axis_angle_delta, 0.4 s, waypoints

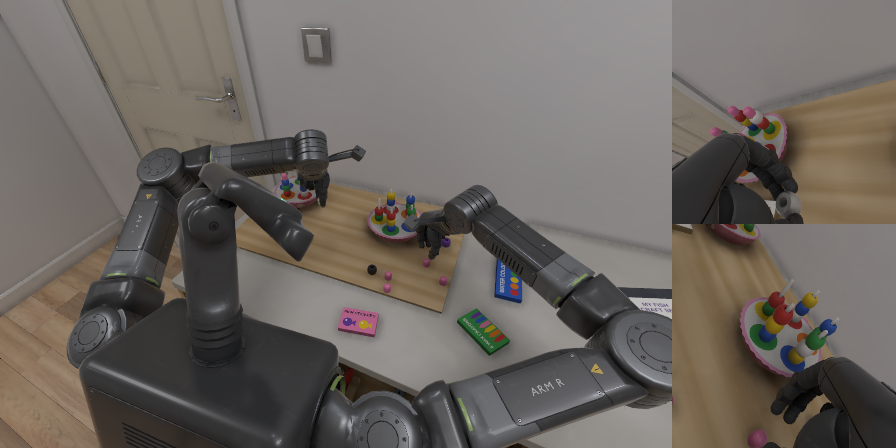R 573 -222 825, 0 0 -100, 87 50 1, 24, tips 15 27 124, 24 66 125, 6 67 126, -10 40 66, -21 39 59. L 624 70 884, 0 0 -100, -89 -46 0, 17, tips 15 -32 124, 24 -63 125, 7 -65 125, -10 -42 57, -22 -41 52. Base. Camera -41 -248 1403, 71 30 -64, 34 -94 -7

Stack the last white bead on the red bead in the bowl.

right position: -0.3 -0.2 -1.5; rotation: -0.57 0.79 0.24 0.2; gripper: 2.5; thumb: 0.0 0.0 0.0; index: 0.0 -0.1 0.0; middle: 0.0 -0.1 0.0; ring: 0.0 0.0 0.0; little: 0.0 0.0 0.0
left position: 3.2 -9.7 1.7; rotation: -0.01 -0.03 -1.00 4.4; gripper: 0.3; thumb: 0.1 -0.2 -0.1; index: 0.0 0.1 -0.1; middle: 0.0 0.2 -0.1; ring: 0.0 0.0 0.2; little: 0.0 0.1 0.1
base: 0.0 0.0 0.0
